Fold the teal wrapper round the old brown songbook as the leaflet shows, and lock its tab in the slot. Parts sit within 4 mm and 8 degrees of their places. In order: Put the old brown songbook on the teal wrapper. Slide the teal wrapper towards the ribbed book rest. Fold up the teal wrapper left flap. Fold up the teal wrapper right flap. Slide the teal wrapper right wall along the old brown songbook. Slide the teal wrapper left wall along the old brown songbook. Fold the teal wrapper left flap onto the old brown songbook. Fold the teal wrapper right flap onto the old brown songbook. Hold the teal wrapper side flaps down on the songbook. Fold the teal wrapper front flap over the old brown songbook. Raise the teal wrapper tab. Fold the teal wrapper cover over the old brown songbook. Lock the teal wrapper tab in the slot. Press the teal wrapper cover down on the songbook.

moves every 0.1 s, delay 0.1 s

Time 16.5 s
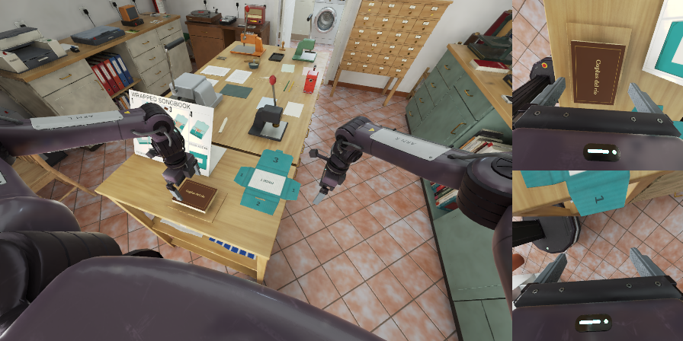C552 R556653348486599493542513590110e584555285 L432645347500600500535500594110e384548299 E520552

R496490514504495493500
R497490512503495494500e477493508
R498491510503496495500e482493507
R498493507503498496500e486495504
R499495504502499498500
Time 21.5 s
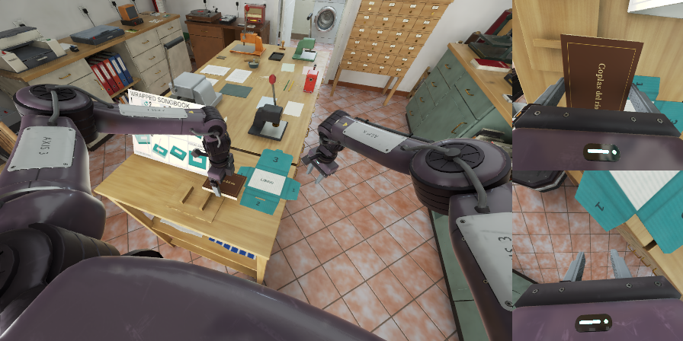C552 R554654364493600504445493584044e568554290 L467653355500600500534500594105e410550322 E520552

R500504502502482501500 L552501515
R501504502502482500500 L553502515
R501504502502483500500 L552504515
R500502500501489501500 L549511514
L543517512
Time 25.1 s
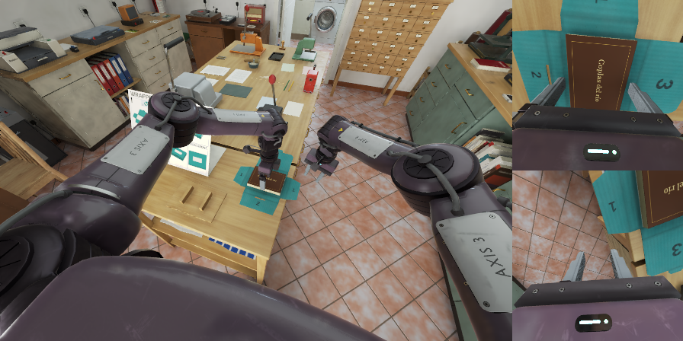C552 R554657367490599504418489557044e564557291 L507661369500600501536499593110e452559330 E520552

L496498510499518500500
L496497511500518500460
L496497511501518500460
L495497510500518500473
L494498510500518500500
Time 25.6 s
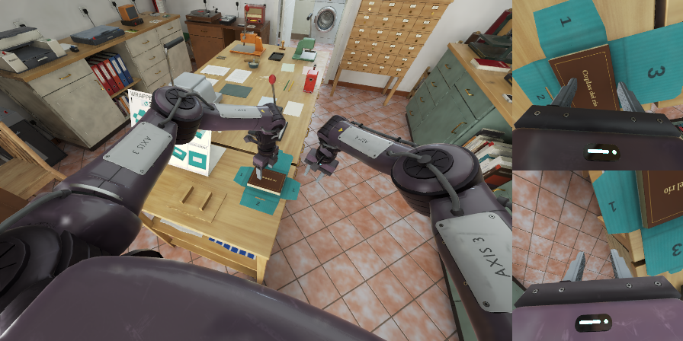C552 R554658367490599504418489557044e564558291 L504659375500600500565500576070e454556330 E520552

L495499510501518500500
L497500508503518500500
L497499507504518499500
L496499507504517499500
L497500507505517499500
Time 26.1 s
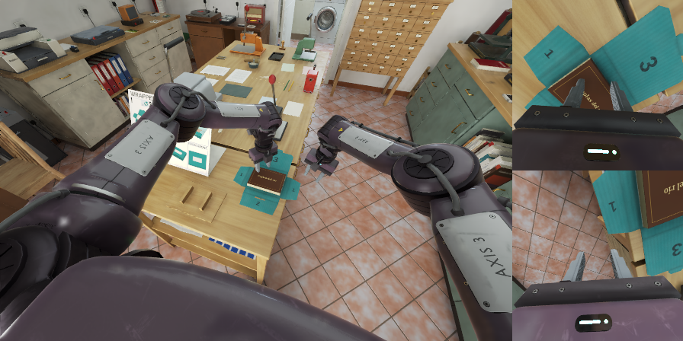C552 R554657367490599504418489557044e564557291 L502659381501600504587497548044e455555330 E520552

L497501506505517499500
R498500498501500500500 L497501506505517498500e492505500
R487501504506498499500e499506498 L497500506505518498500e493508500
R474502510512495499500e505505498 L497501506505518499500e496505499
R470502513515494499500 L497501506505517499500e496504500
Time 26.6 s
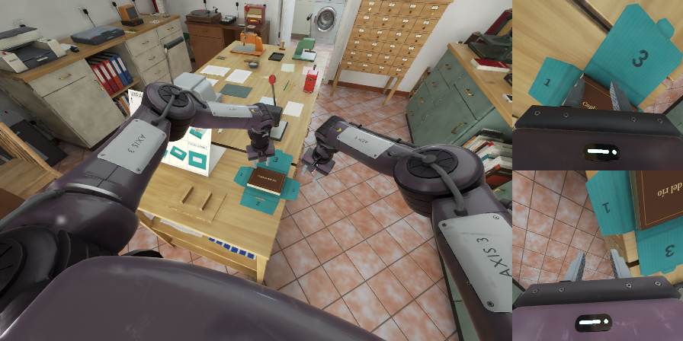C552 R549658369490599510417486554044e564558291 L501660386506599511598492516044e450554330 E520552

R469500515516495500500 L497500506505517499500e494506500
R468500515516495500500 L498501505504517499500
R469501514515495499500 L497501506504517499500
R473504511513495500500 L497502506504515498500
R479507508510496500500 L498505504504513498500
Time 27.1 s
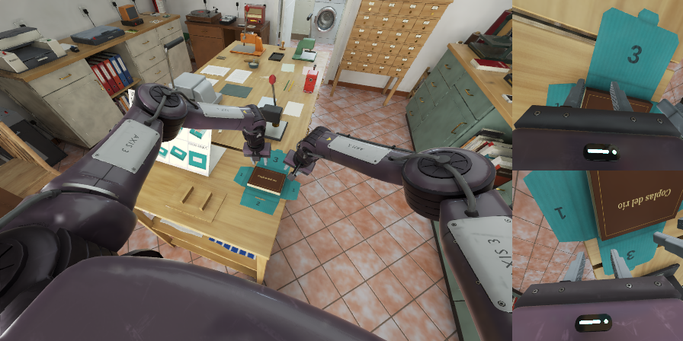C552 R532660378489592537412474539044e567559291 L499662390513598516598490482044e446555331 E520552

R490512503506498500500 L499511500502508500500e503515499
R498513500 L500515498501502500500
R501509498 L500511498
hold
hold
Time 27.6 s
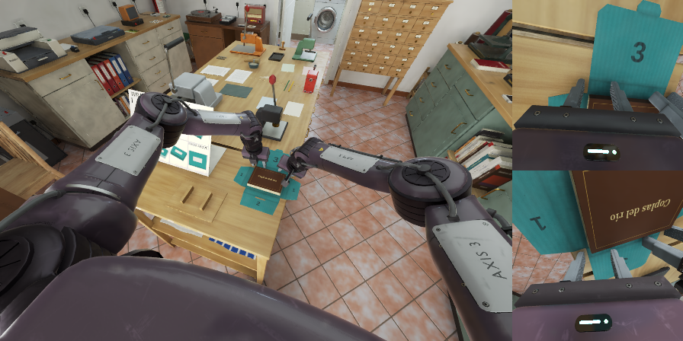C552 R528665380488589543411471535044e565564291 L499667391516597518596490472045e444559331 E520552

hold
hold
R500500500
hold
hold
hold
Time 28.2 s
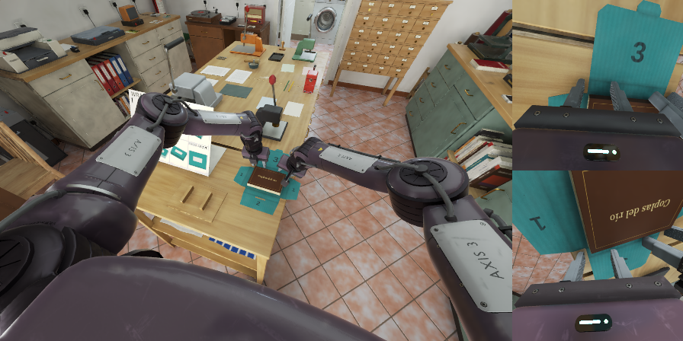C552 R528665380488590543411471535044e564564291 L499667392515597518596490473044e445560331 E520552

R500501499
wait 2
R499501495 L501501493
R498501490500500500500 L501500488
R500501486498500500500 L503500485499500500500
R503502483495499500500 L505501483498501500500
R505502480493499499500 L506501479497501501500
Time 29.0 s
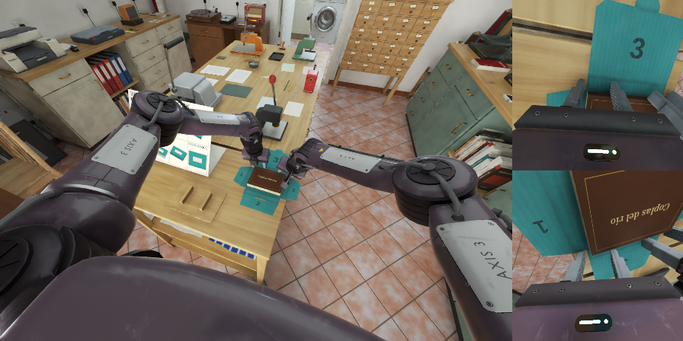C552 R527665377489590543411472535043e566563290 L499667388515597518596490472045e443558330 E520552

R504503477492500498500 L504501476496501502500
R499503475492500498500 L499501473495501501500
R492503472491500499500 L493501471494501501500
R488503468490499498500 L489501468493502502500
R486504465490498498500 L488501465494502502500
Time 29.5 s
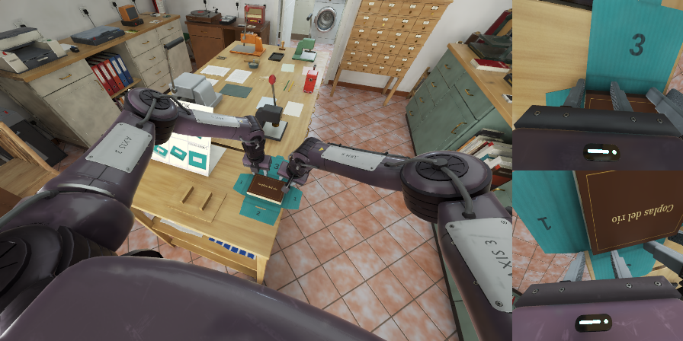C552 R527666366492595530409480537043e567560291 L499667377513599511595491470045e439557330 E520552

R486502464490498498500e491497503 L487501463496501501500
R485503460489498498500e491498502 L486501461
R486502459492499499500e500499500 L486501460
R486501459e508499499 L486500459
R486501459e510498498 L487500460
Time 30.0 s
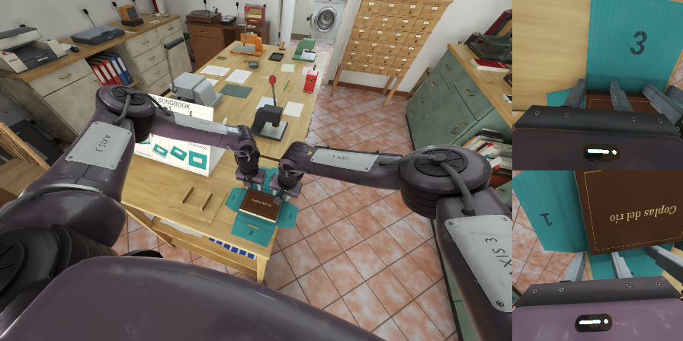C552 R520667346495599512407491537044e566558291 L492667357511599505595491469044e428555329 E520552

R486501460499500501500 L487500462
R487501463 L487501464
R487501465 L488500465e486498496
R489501467 L489501467
R490501470 L490501471e487505495
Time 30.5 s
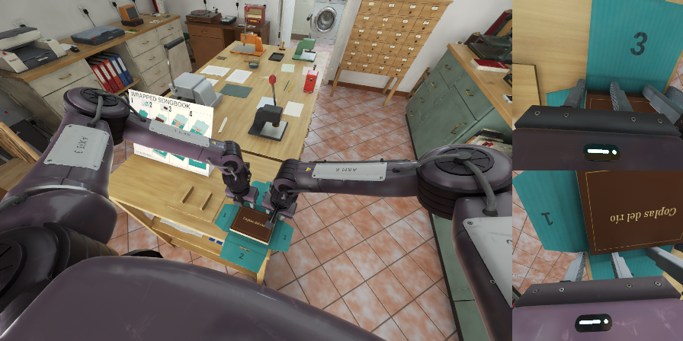C552 R513667326495599512407491536044e571556290 L485667337511599505595491469044e417554326 E520552

R491501475 L492501476e486510494
R493501480 L493500480e490509494
R495501485 L496500486
R497499489 L497498492
R502488492500500502500 L495487495499500499500
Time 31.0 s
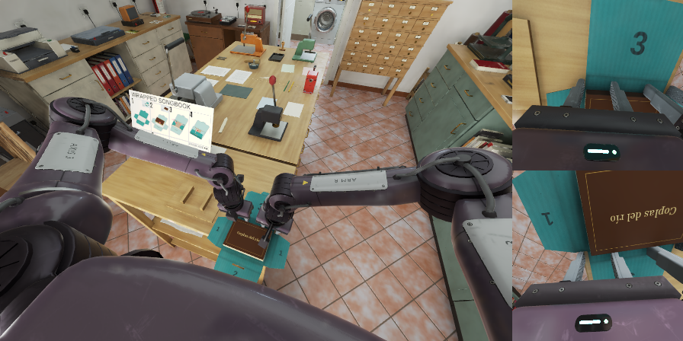C552 R509668315495599511407491536044e572558290 L481668325511599505595491469045e411557323 E520552

R508477493501500505500 L491477498498500496500
R509483482502499509500 L483483490496501492500
R507495470503498513500 L476496481494502488500
R506501465503498515500 L473501477493502487500e450508454
R506501464503499515500e543509470 L472501477493501486500
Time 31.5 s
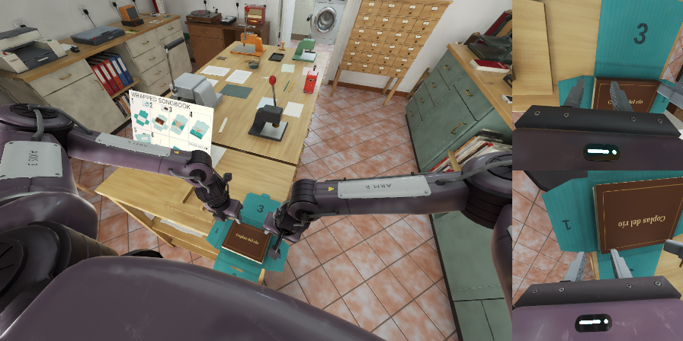C552 R511662306482597513409478534044e586555284 L473662320523597499592478469044e394555311 E520552

R507501464503499515500e541508466 L472501477492501486500
R507501465503498516500e544515456 L473500478493502487500
R508502464503498516500e544525444 L472501478493502487500
R507501466503499514500e537527440 L474501479493502487500
R504500479502499508500e520516462 L484500486496501492500
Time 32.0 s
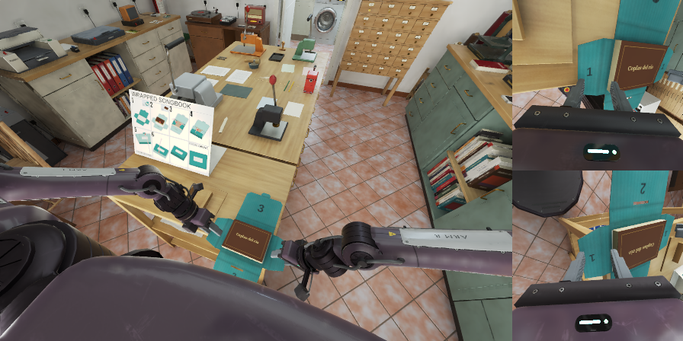C552 R515662286454587518418451530044e611563262 L457662308547587485582451471044e376555285 E520552

R502500494501499503500e506503488
R500500501
hold
hold
hold
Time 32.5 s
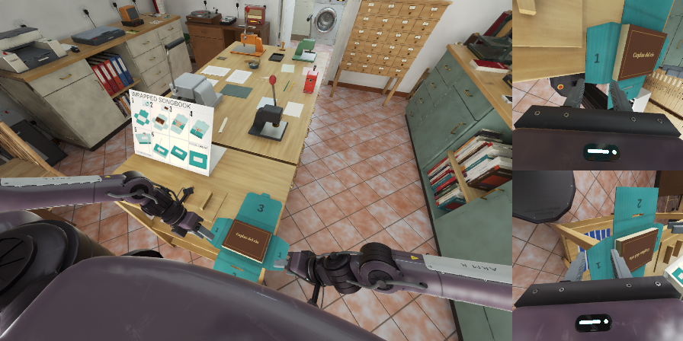C552 R516662282448583519422444528044e617567252 L453662305553583481578444472044e374555280 E520552

R501499497
L501499498
hold
L501500499
hold
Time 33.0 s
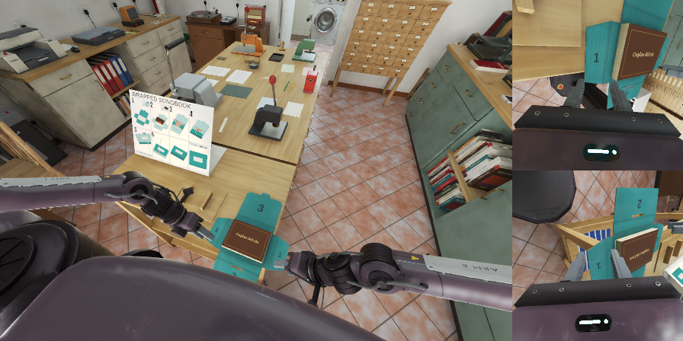C551 R516662282448583519422444528044e617567252 L453662305553583481578444472044e374555280 E520552

hold
R499511497500501500500e498513497 L499511498
R496521497e497522496 L500521498500501500500
R491516500 L506515497
R488505504 L512504495
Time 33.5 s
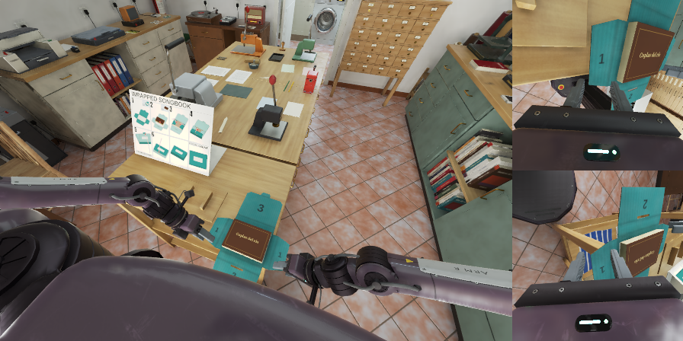C551 R515667281448583519422445529044e616572251 L453667305553583481578444472044e375556284 E520552

R492494503 L510493496
R496484500 L505485497500500501500
R497479499500501498500 L503479497501500502500
R496478500499500496500 L505478496501500504500
R493478502498500495500 L508478496502500506500
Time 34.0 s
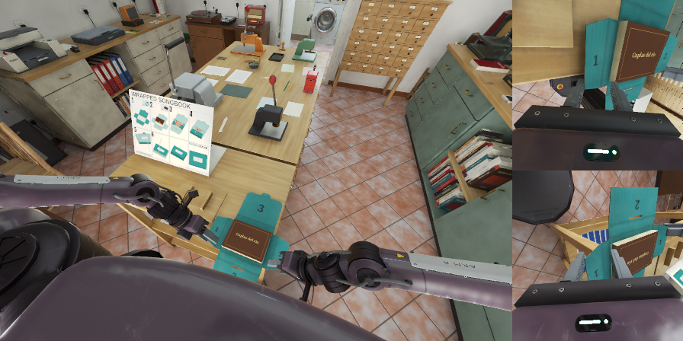C551 R511663283449584519421446530044e614571255 L457663303551584481579445471045e375555283 E520552

R489479504497500493500 L512479496503500507500
R485481505498500493500 L516481494503500506500
R482484506498500495500 L518484492502500505500
R481491506 L520490491
R481497506e479499520 L521496490
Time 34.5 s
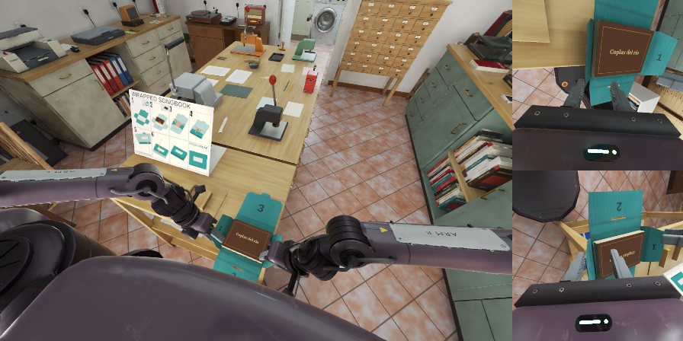C551 R504652285459590515416456532044e605566269 L464652301541590485584456469045e375555284 E520552

R481501506 L521501490
R484502505 L517503492
R491502503 L510502495
R497500500 L504500497
hold
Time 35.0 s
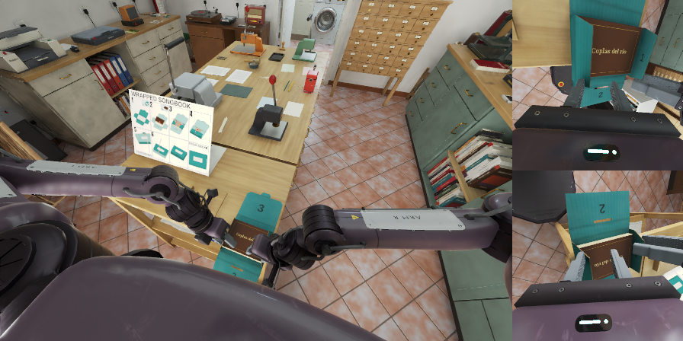C552 R495652288459590515416456532044e596567277 L473652297541590485585456469045e380556293 E520552

hold
R501500499
hold
R501500500 L500500501
R501500500 L500500501
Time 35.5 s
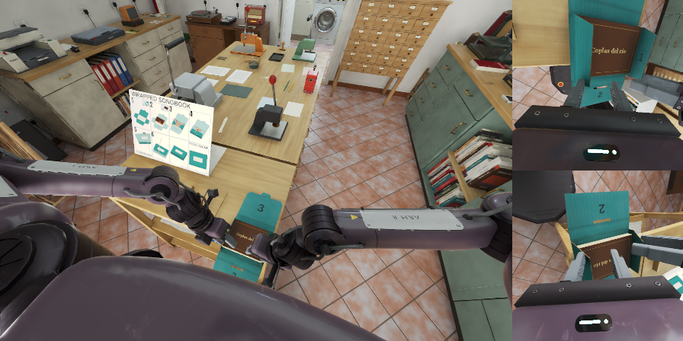C551 R495652289459590515416456532044e596567277 L473652297541590485584456469045e380556294 E520552

hold
R500500499
hold
hold
hold
R507509496500500499500 L494510501500500501500
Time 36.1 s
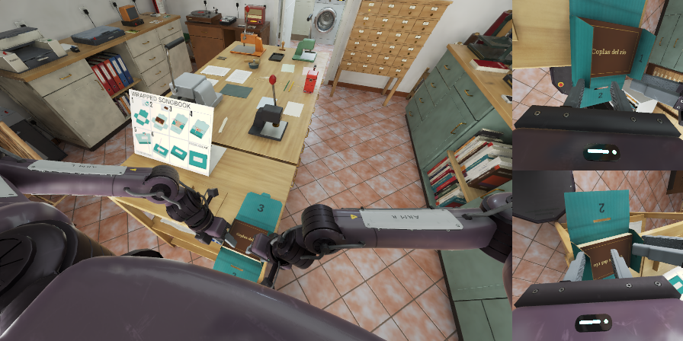C551 R495653289459590515416456532044e595567277 L473652298541590485584456469045e380556294 E520552

R513519494500500498500 L489519504501501502500
R509522496499500498500 L493522502501501502500e505507506
R502520499499500498500 L500520499501500502500e507509510
R497512501 L503512497
R497506502 L506503500
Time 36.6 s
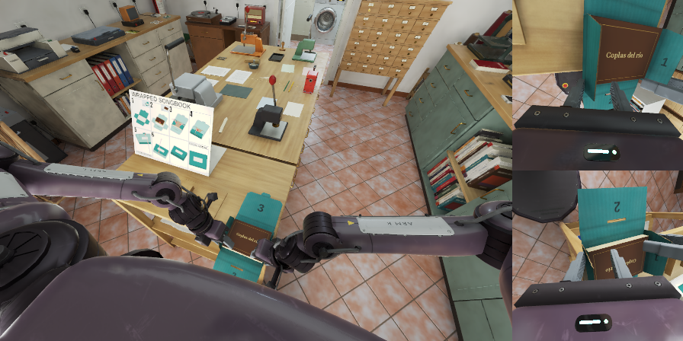C551 R498661288462591514415459532043e595571276 L470662299538591485586459468045e381559296 E520552

R500500509 L507500507
R505499518 L509499516
R509499526 L512499523
R510499530 L514499528500499499500
R510499531 L514499529
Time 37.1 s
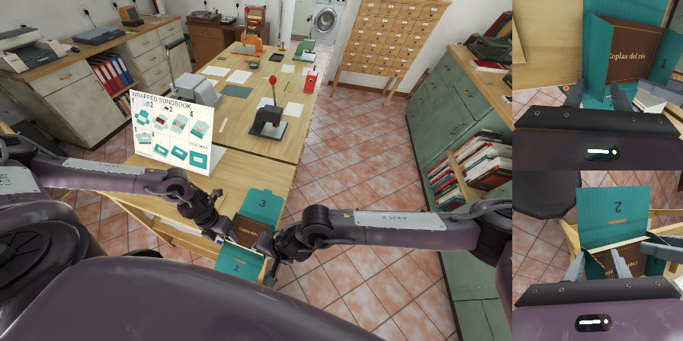C551 R500663295463592514414460532044e595571277 L474663305537592486586460468045e385560302 E520552

R510499531501499501500 L513499529
R509499528e499493503 L512499525
R507498522 L510498520
R506490512505500500500 L505490512
R504481503509500500494 L500481505499500497500e496491497
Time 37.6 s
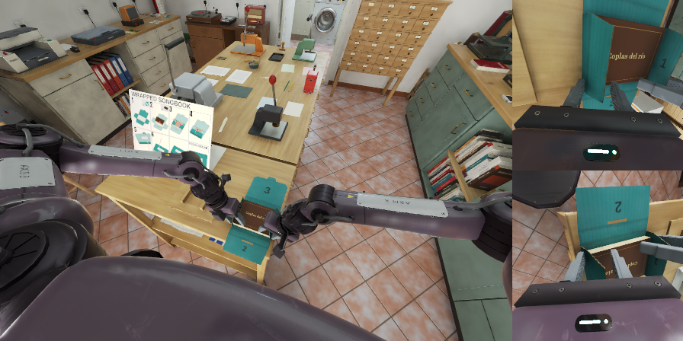C552 R505663310462592513414460531044e595567277 L479663320538592486586460469045e392561308 E520552

R500477498511500502500 L500477500498499494500
R496479498512499505488 L504478496498500492500
R493488501512499506500 L509487496497500492500
R492499503511499505500 L513497497497500492500
R493506503511498504500 L512504497497500492500
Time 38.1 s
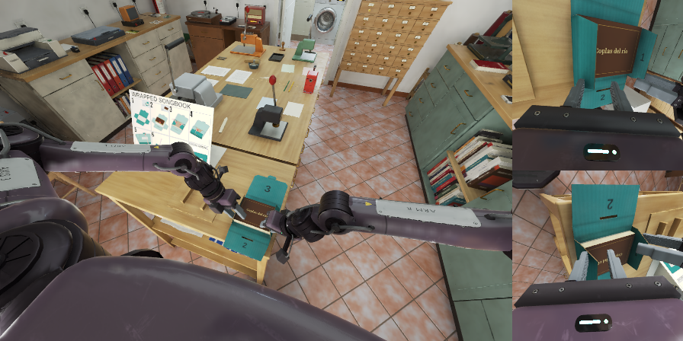C551 R504654312457585531416450522032e602565272 L481653321547586483581449471045e388558305 E520552

R494509502511498504500 L508505498498500494513
R495511501511498504500 L498499500500500500500
R496511501511498505500 L490493504503500506532
R499507500507499503500 L486492509504500509500
L489494516504500510500
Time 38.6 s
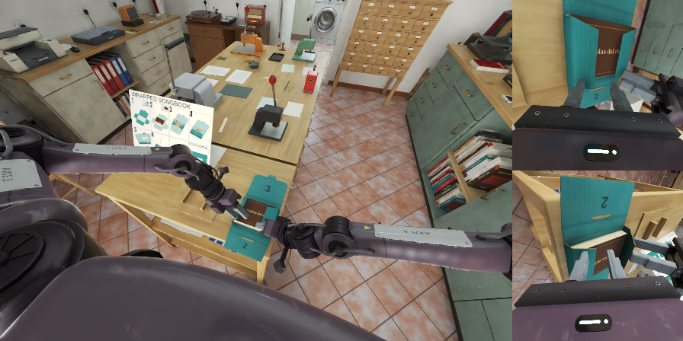C552 R500658313449573545420440507032e604573267 L482653321551584482579446472045e387559304 E520552

L502496528503500508500
L518496535502500506500
L525498521501500504500e529499527
L525500502501500502500
L522504493501500501500
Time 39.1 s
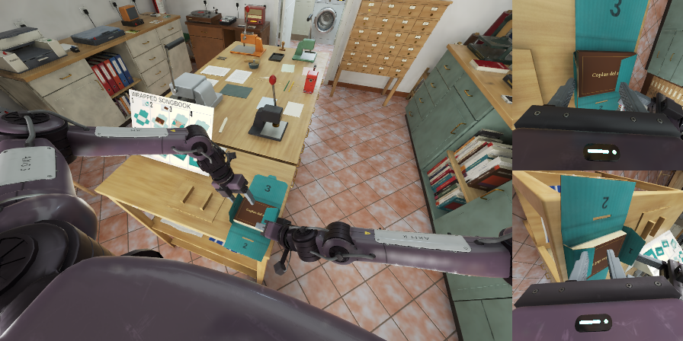C552 R500658313449572547421440506031e604574266 L485651334539591485586458469077e397557314 E520552

L521509490
L517515492500500501500
L514518494501500503500
L509515496503500508500
L505509497505500514500
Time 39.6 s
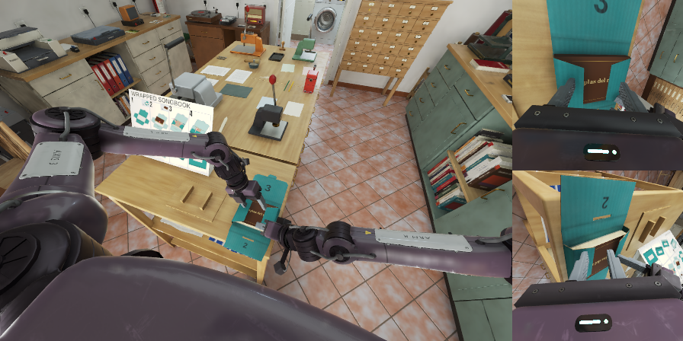C552 R500658313449572547420440506031e604574267 L495657331536592486587462469077e406560320 E520552

L503508498506500516500
L502509498506500515500
L502509498506500515500
L501508498505500514500
L501505498503500508500
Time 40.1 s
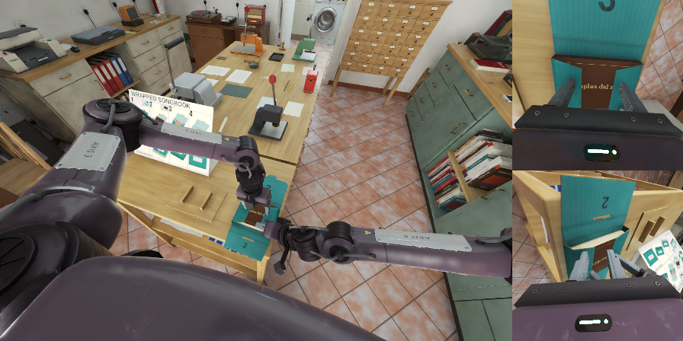C551 R500658313449572547420440506031e604574267 L496662331507600497594492467077e425560328 E520552

L501502498501500502500
hold
hold
R507488492503502501488e509493492
R513476485505505503500
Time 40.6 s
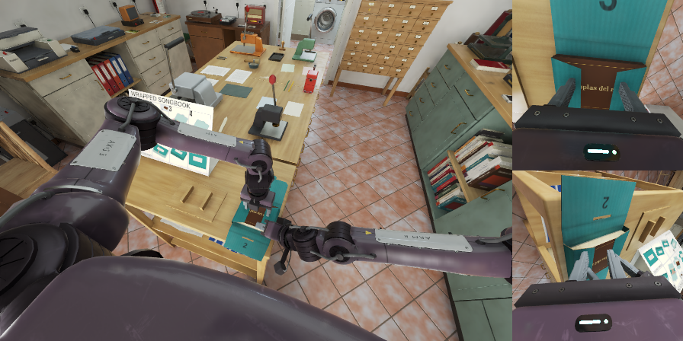C551 R500658313449572547420440506031e604574267 L497663331500600500594500467076e431560330 E520552

R510481486500509505500
R504494489494512507500 L500502499500500500509
R500500491491513508500 L499502499
R499501492491514508500
R499501490491514508500 L500502499
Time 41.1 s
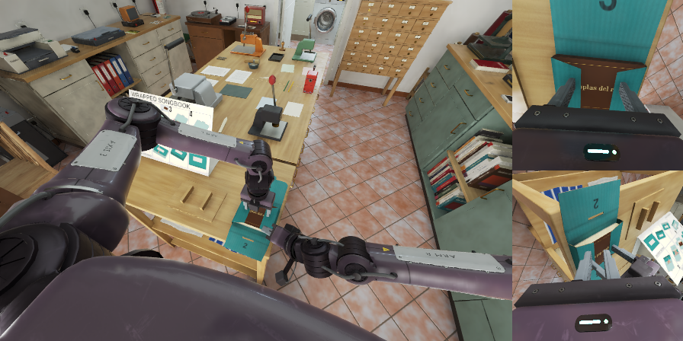C551 R504652307451569553429433523019e610574259 L497663331500600500594500467076e431561330 E520552

R500500490491514509500
R500500490491514508500
R500501490492514508500 L500502499
R500501490492514508500e499507495
R500501490491514508500
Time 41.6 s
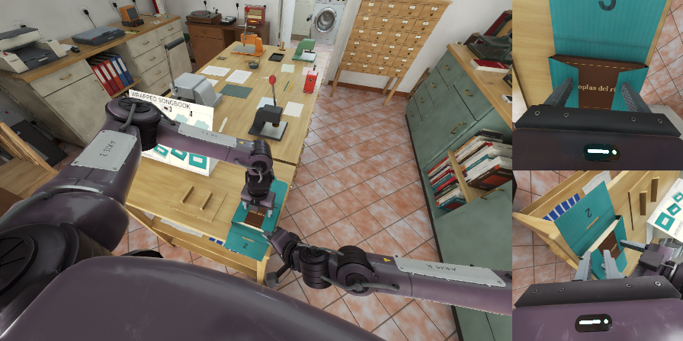C551 R504652302455571554451430551019e611579255 L497663331500600500594500466085e431561330 E520552

R499501490491514508500
R499501490491514508500
R500501490491514508500
R500501490491514508500
R500501490491514508500
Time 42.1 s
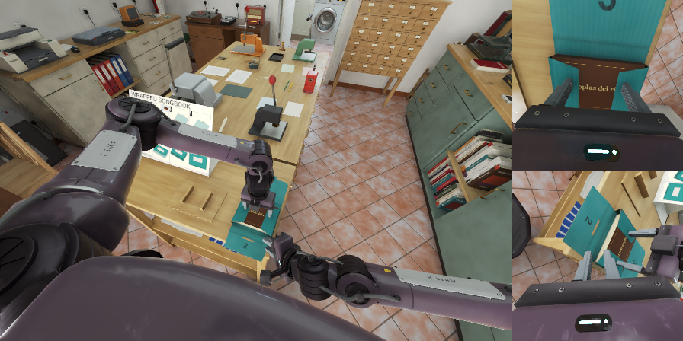C551 R504653297458574553479435573019e611584251 L497663331500600500594500467085e431561330 E520552

R500501490491514508500
R499502490491514508500
R498502491492514508500
R498502491492514508500
R498502491491514508500e498506496
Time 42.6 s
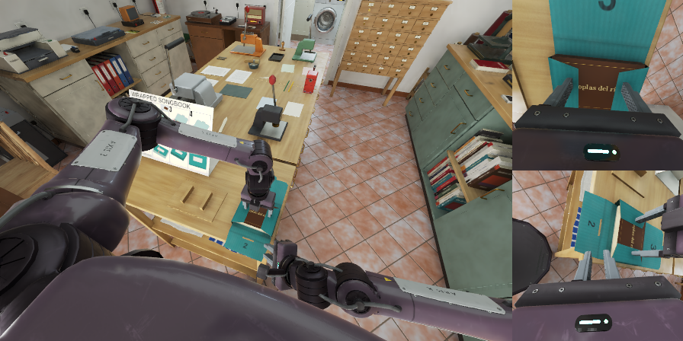C551 R503654292461577551510449585019e610589246 L497663331500600500594500466085e431561330 E520552

R495504488492512507500e496507498
R489507484493510505500
R477515479495507501500
R467523478498503498500
R471534491499501497500
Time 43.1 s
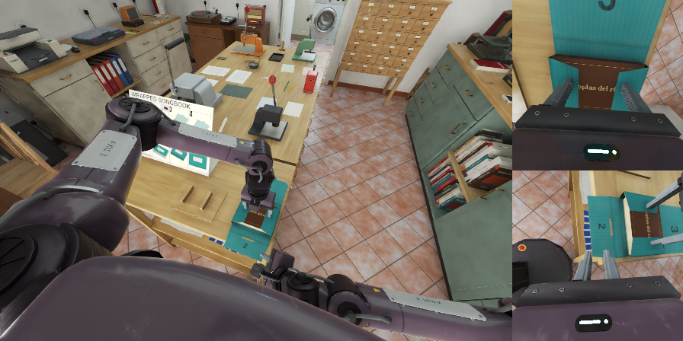C551 R498658285463580548533463587019e605596246 L497663331500600500594500466085e431561330 E520552

R481539505499501496500
R491526506
R498508501
hold
hold
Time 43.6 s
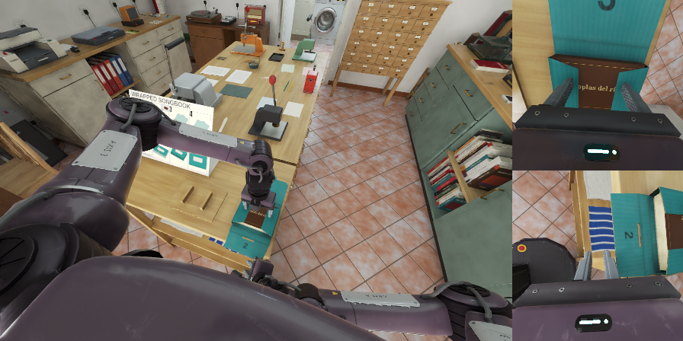C551 R489672284468582547533463587019e593605251 L497663331500600500594500467085e432561330 E520552

hold
hold
R499499499
hold
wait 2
R502499504
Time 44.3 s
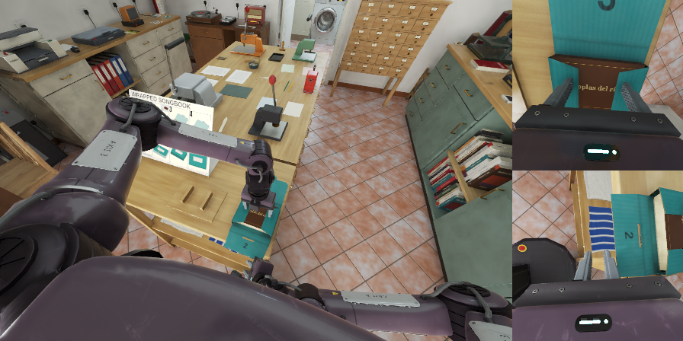C551 R488672284468582547533463587019e593605252 L497663331500600500594500466085e431561330 E520552

R503498508
R503492506500501500500
R502484503
R502480504502500499500
R503478508504500498500
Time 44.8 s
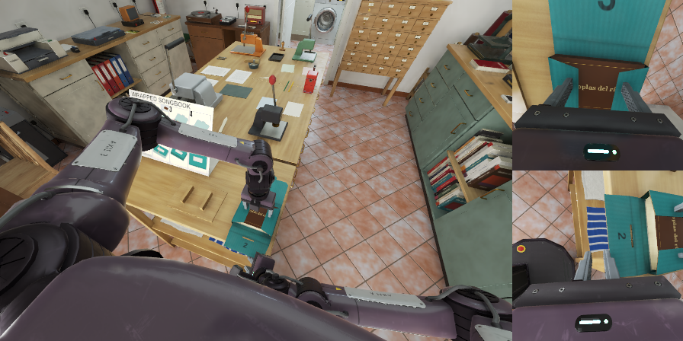C551 R489668287468582547534463587019e594605249 L497663331500600500594500466085e431561330 E520552

R505476514505500497500
R508477519506501496500
R510482526506502496500
R512489531506501496500e501495505
R512498529507501495500
